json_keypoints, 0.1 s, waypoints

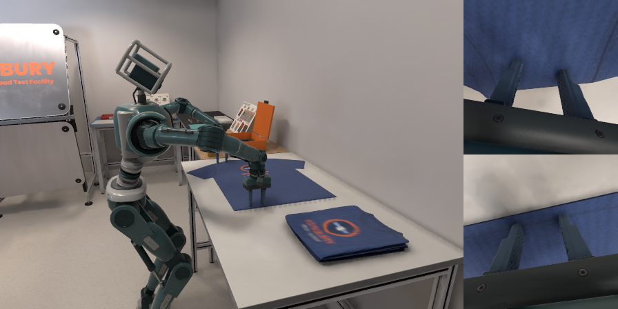R 468 -318 17, -1 0 -100, -100 0 1, 45. L 474 303 18, 0 0 -100, -100 1 0, 45. Base. Camera 42 -1416 581, 27 92 -28, 96 -28 -1
{"right": {"points": [469.6, -318.2, 137.3, 500.4, -318.0, 16.9, 435.7, -317.8, 17.8]}, "left": {"points": [473.5, 302.5, 137.5, 441.0, 302.8, 17.4, 506.4, 302.4, 17.6]}, "base": [0.0, 0.0, 0.000]}

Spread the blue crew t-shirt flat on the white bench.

{"right": {"points": [469.4, -318.4, 135.3, 500.3, -318.1, 14.9, 435.6, -317.9, 15.7]}, "left": {"points": [473.3, 302.6, 135.4, 440.9, 302.9, 15.3, 506.4, 302.6, 15.5]}, "base": [-0.6, 0.4, 0.000]}
